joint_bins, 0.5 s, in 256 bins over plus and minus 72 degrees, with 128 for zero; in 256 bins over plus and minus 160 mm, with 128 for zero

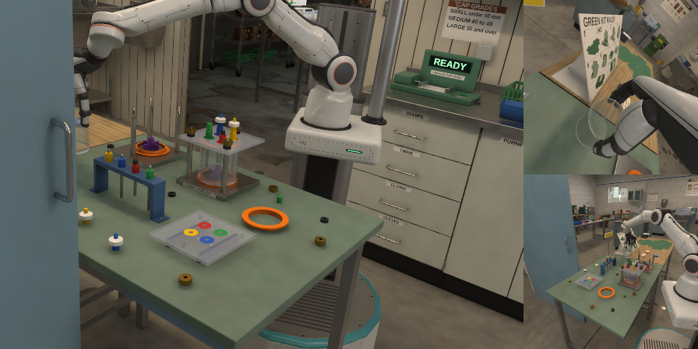R joints 55 50 61 -55 61 58, 430 -706 151, 0 0 -100, -34 -94 0, 103, tips 21 3 177, 34 127 178, 9 127 178, -14 59 81, -31 59 73. Torso joints 540. Base. Camera 1745 91 611, -92 -16 -37, -21 97 11

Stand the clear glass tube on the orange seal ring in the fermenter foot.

130 103 146 130 134 119 165 128 128 128 128 128 128 128 128 128 128 129 127 128 128 128 128 128 128 128
